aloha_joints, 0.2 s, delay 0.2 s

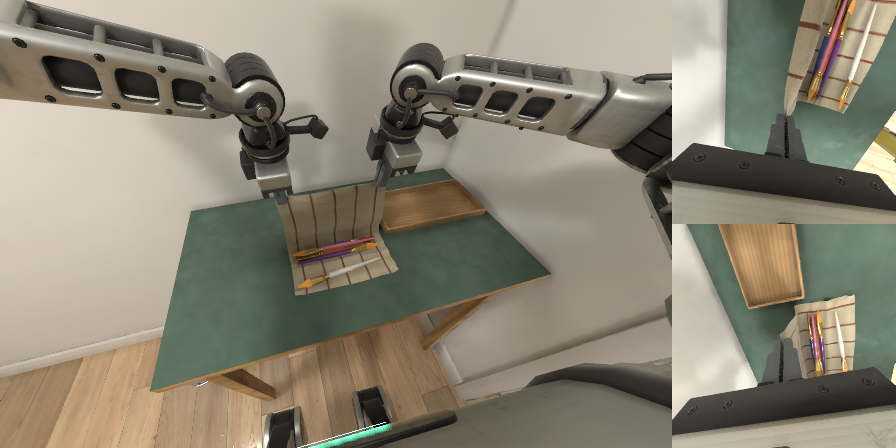R joints 92 47 -88 105 -98 86 -36, 484 -193 178, 22 1 -98, -97 -6 -22, 2. L joints 113 14 -114 94 -81 69 -10, 472 21 179, 22 1 -97, -97 -6 -22, 2. Torso joints 404. Base. Head -12 48. Camera 118 -16 475, 65 -14 -74, -21 -98 0
[1.974, 0.241, -1.984, 1.646, -1.419, 1.207, -0.170, 0.02, 1.606, 0.827, -1.534, 1.828, -1.712, 1.494, -0.627, 0.02, 0.404, 0.000, 0.000, 0.000, -0.209, 0.839]

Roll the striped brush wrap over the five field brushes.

[1.851, 0.191, -2.040, 1.469, -1.514, 1.120, -0.245, 0.00, 1.513, 0.739, -1.568, 1.640, -1.821, 1.355, -0.703, 0.00, 0.404, 0.000, 0.000, 0.000, -0.208, 0.838]
